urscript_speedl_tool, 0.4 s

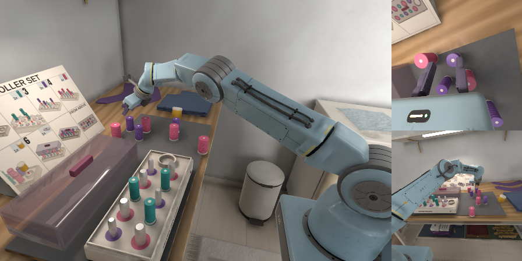R -238 408 866, -52 83 19, 34 0 94, 42. Base. Camera 523, 4 50 87, 100 -7 0

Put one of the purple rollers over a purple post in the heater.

speedl(in_tool([0.007, 0.015, 0.008, -0.02, 0.03, 0.03]), a=5)
rq_move(107)
set_base([0.000, 0.000, 0.000])
